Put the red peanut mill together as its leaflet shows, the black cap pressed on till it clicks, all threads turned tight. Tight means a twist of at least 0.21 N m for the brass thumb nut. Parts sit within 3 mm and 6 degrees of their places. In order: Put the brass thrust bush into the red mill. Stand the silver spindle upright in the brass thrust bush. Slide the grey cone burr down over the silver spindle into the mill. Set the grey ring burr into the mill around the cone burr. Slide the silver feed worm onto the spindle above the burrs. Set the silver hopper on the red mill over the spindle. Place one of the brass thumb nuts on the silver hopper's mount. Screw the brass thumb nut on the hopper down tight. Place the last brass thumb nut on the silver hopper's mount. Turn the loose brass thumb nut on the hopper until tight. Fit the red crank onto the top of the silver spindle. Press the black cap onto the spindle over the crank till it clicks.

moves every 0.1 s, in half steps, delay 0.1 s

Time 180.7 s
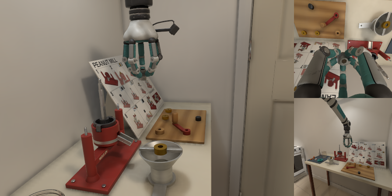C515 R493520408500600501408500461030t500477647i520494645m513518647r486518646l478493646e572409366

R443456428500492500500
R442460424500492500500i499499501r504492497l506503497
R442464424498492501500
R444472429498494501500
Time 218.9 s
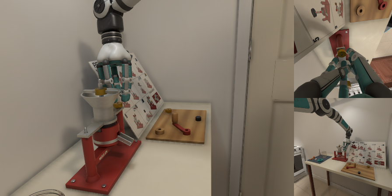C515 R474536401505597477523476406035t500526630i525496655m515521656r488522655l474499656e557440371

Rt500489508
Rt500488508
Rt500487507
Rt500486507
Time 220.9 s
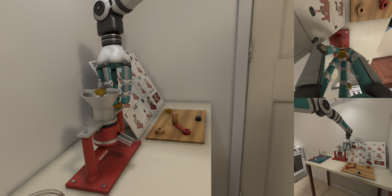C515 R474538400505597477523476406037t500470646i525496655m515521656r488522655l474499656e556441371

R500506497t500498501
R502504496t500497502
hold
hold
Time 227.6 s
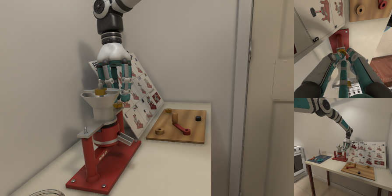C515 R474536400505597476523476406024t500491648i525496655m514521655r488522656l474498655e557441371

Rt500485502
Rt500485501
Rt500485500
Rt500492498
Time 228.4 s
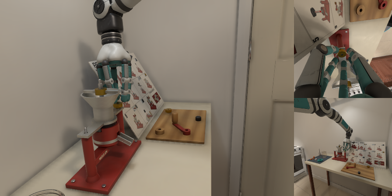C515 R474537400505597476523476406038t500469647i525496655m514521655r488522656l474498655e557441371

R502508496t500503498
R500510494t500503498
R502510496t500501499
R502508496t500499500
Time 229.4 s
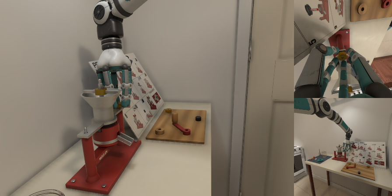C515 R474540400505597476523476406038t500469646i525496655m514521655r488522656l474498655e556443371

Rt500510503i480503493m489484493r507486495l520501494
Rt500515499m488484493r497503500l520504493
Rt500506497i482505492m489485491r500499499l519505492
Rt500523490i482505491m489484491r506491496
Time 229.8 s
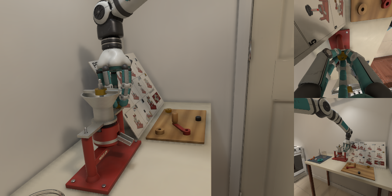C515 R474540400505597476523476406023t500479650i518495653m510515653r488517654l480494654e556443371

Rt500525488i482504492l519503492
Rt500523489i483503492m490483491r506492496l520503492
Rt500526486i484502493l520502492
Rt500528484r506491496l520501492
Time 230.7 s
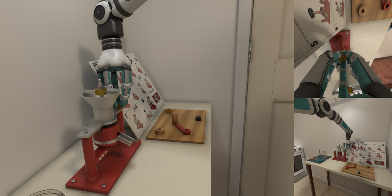C515 R474540401505597477523476406023t500484649i517497652m510518653r488519654l479497654e556442371

R506496489502582499500
R505496488500592500500
R504496486497596500500
R502496487496596501500
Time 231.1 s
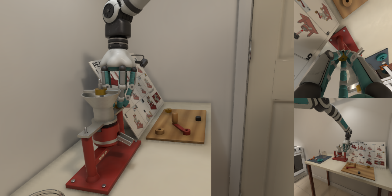C515 R475540400492598479468478408022t500484649i517497652m510517653r488519654l480498654e560432370

R499496487494592500500
R498496489492588499500
R496496490490582501500
R495496491490576501500
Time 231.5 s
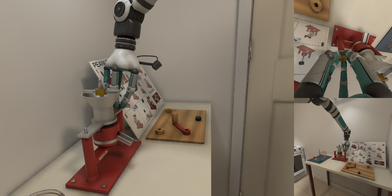C515 R475540400480597485417476451022t500485649i516495652m513515653r490520654l479500654e563424369

R493496492492568499500
R493496492492558499500
R492496494494536500500
hold
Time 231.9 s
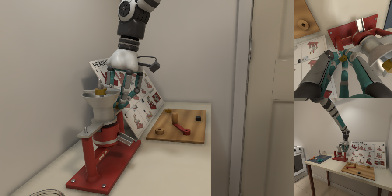C515 R475541399476597491403475498022t500485649i515493652m514514653r493522654l479501653e564420367

hold
hold
R492494497496524501500
R490494498492544499500
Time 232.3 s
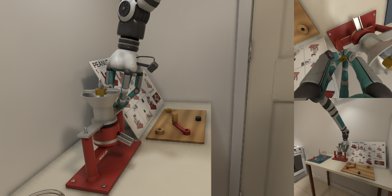C515 R475541399476597491403476503022t500485649i514492652m514513653r493522654l479502653e564420367

R490494498492550499500
R490494498493548498500
R489494499494532500500
Rt500515493
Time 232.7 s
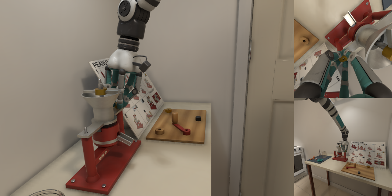C515 R475541399476597494409480536021t500486648i512490651m516510652r494522654l479505653e564420366

Rt500524487i491508495m484490492l522491493
Rt500525486i491509495m484491493
R493492504t500536482i509504503m497508503r495501502l496495502
R493472504t500549473i515503505m497510503r494501502l496494502
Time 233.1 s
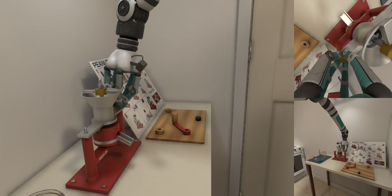C515 R475540399476597494411481541021t500485649i511489651m516509652r494522654l478506653e564420366

R491448505i517503505m497512503r494499502l495493502
R486438512t500543471i511503503m498511502r496495500l497494502
R503454513501504502500t500512490i508505501m501504501r499497500l499497501
R525476534500512497500t500497504i505505500m501500500r501498499l501500500
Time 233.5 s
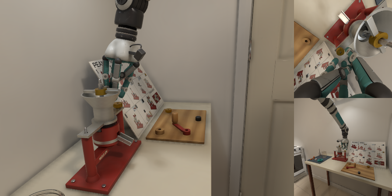C515 R474532400475597494411480541039t500530625i525493656m513522656r486524656l473499655e566416365

R545498561500524494500i499502499m501497500r501500499
R553518579499540490500t500496504i497500500r501500499
R555526585501554486500t500498502i497499500r499503500
R555532585504564486500t500498502
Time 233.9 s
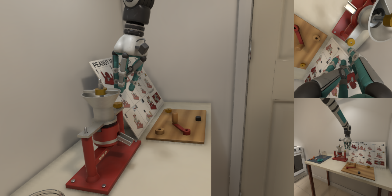C515 R482532412479598498419484557033t500528628i528497656m515522656r489517655l474498655e569415369

R555532582507572486500
R555534582508578488500
R555534582512580490500
R554534580515578493500
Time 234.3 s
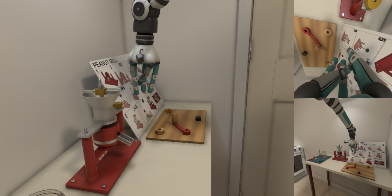C515 R494539431492599510459488590032t500527629i525497656m514521656r489517655l474498655e569421376

R554534580516576494500
R555536582519570497500
R555536582520562499500
R551532577516550500500
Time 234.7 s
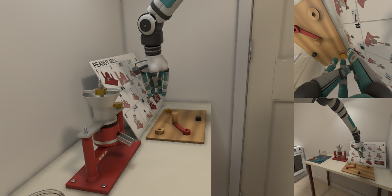C515 R507548450506597522513478597032t500527629i525497656m514521656r489517655l474498655e569430383

R546526568511536501500
R535516549508518501500
R521508527
R509500511
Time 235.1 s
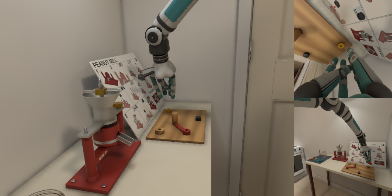C515 R516554465513595528539470587032t500527629i525497656m514521656r489517655l474499655e571438390

R504498502
hold
hold
R502522496
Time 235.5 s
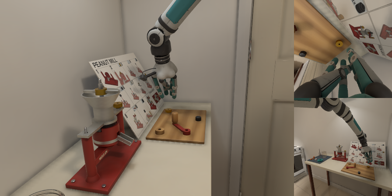C515 R518555467513595528539469587032t500527629i525497656m514521656r489517655l474499655e571439390

R502546496
R502556496
R502548499
R502536499
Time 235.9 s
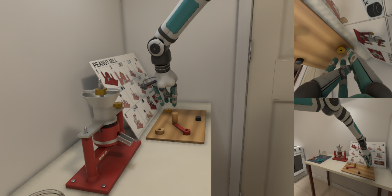C515 R517565467513595528539469587032t500527629i525497656m514521656r489517655l474499655e570445391

R502524499
R503512497
hold
hold
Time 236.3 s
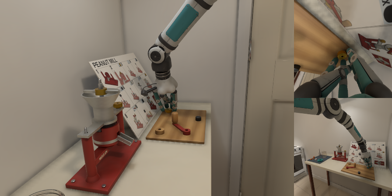C515 R517570467513595528539469587032t500527629i525497656m514521656r489517655l474499655e569450392

Ri501495500m502503500r499504501l499494501
Ri496497499l506496499
Ri492499498l509497498
Rl508500498
Ri493502498l507501498
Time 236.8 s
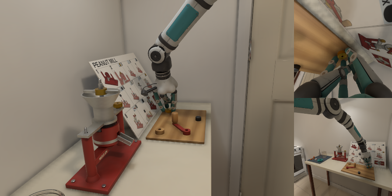C515 R517570467513595528539469587032t500526629i522494655m513519655r488519655l478494655e569450392

Ri493501498l507501498
Rl507501498
hold
hold
R500468494
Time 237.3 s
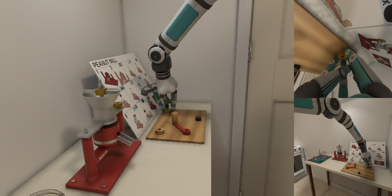C515 R518570467513595528539469587032t500526630i520494654m513519655r488520656l480494655e569450392

R496436490
R488414474
R481410453
R473412441500498500500
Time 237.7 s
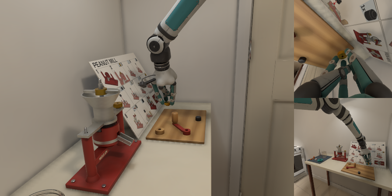C515 R516558464512595528539469587032t500526630i520494654m513519655r488520656l480494655e570440389

R469420434500496500500
R468428430500496500500
R465432427499496498500
R463434424499496498500
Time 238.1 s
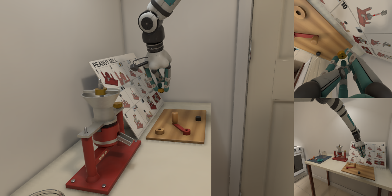C515 R509541450511595529537469588032t500526630i520494654m513519655r488520656l480494655e569425380

R460436421498496501500
R462440417498494501500
R462444417500494500500
R461448415499494498500
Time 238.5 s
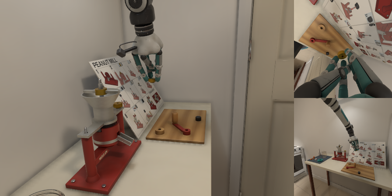C515 R501529435510595529534469589032t500526630i520494654m513519655r488520656l480494655e569415369

R458452415499494498500
R458454415500496500500
R459456414500494500500
R458460412498494501500
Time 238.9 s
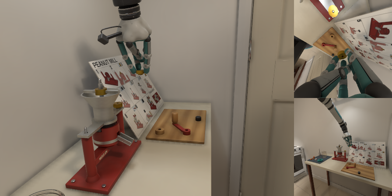C515 R490517414510595530529469590032t500526630i520494654m513519655r488520656l480494655e568410359

R455466409498494501500
R455470409500494500500
R455476409500496500500
R454484407500496500500
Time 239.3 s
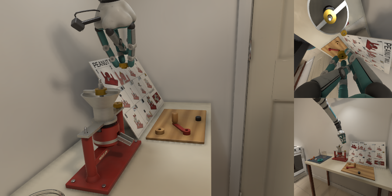C515 R480509394508595530525469592032t500526630i520494654m513519655r488520656l480494655e566409350

R454492407500494500500
R457508408
R457522410498496501500
R460546421498496501500
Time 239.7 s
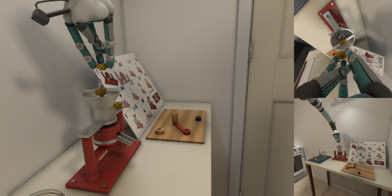C515 R470508373507595531522468592032t500526630i520494654m513519655r488520656l480494655e560413341

R468564435500496500500
R482572458
R490566477
R498544491
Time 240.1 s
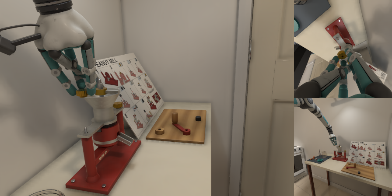C515 R462521358507595531519468593032t500526630i520494654m513519655r488520656l480494655e553424335

R500524497498498501500
R503514500
R501514502
R501508502
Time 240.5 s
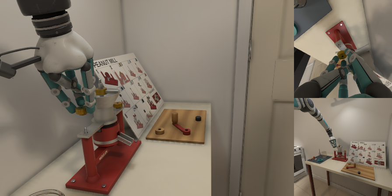C515 R461528357506595531519469593032t500526630i520494654m513519655r488520656l480494655e551428334

hold
hold
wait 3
R503498503
hold
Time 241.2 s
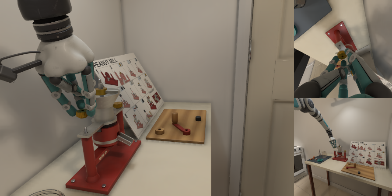C515 R461530357506595530519469593032t500526630i520494654m513519655r488520656l480494655e551429335

hold
hold
R503512500503500500500
R504526499
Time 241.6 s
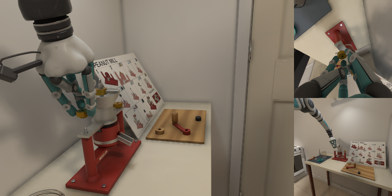C515 R461530357506595531519469593032t500526630i520494654m513519655r488520656l480494655e551429335

R504526499503500500500
R501516502
R501512502
R503512500
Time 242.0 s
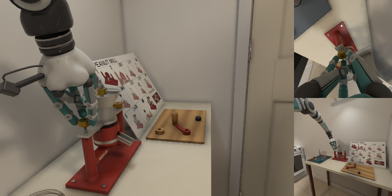C515 R462536357506594532519467593032t500526630i520494654m513519655r488520656l480494655e550432334

R503510500
R501510502
hold
hold
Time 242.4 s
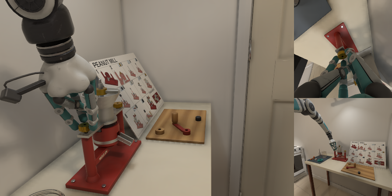C515 R461539357506594532519467593032t500526630i520494654m513519655r488520656l480494655e549433334

R504500502
hold
Ri503499500m502502501l497499500
hold
Ri502498500l498498500
Ri502497500m502502501l497498500
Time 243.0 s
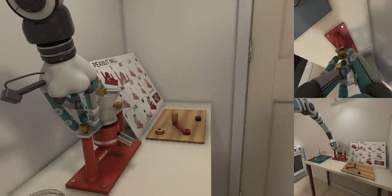C515 R462539357506594532519467593033t500526630i522494654m514520656r488520656l479494654e549433334

Ri503498500m502502500
Rm502502500l497499500
Ri503500500l497499500
Ri503500500m502503501l497499500
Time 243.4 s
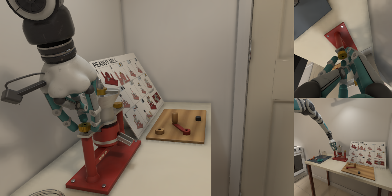C515 R462539357506594532519467593033t500526630i524491654m514520656r488520656l477492654e549433334

Ri503499500m502503501l497499500
Ri503499500l497499500
Ri503499500l497499500
Ri503499500m502502500l497499500
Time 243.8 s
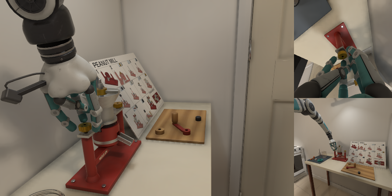C515 R462539357506594532519467593034t500526630i527491654m515521656r488520656l474491654e549433334

Ri503499500m502502500l497499500
R503498500500498500500i508498499m505507501l492497499
R506502500496482493500i508498499m505507500l492497499
R508504501492464488500i508497499m505507500l492497499
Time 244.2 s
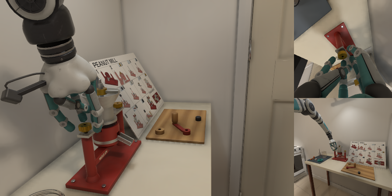C515 R462539357506594532518467593036t500526630i531490654m518524656r488520656l469490654e549433334

R501504502490456485500i508497499m505507500l492498499
R493502501490456485500i508497498m505507499l492498498
R495502497491456484500i504499498m505507499l492498498
R505500490491460484500i500500498m505507499l492497498
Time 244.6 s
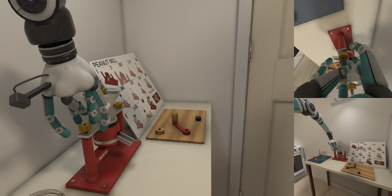C515 R461540357507596528486473595043t500526630i541487652m523532656r488520656l460487652e549435335

R516498478493476492500i497501497m505507499l493498497
R523498469497492497500i496501497m505507498l496499497
R514496464i495502497m505507498l500500497
R497498463i496501498m505507498l503501498
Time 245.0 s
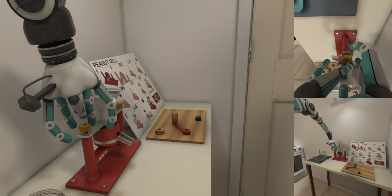C515 R464540353509596525466479592053t500526630i539487649m529539655r486525657l452485649e549433334

R479498476m504507497
R465498490m503504497
R461498510m500501498
R465498527m498497498
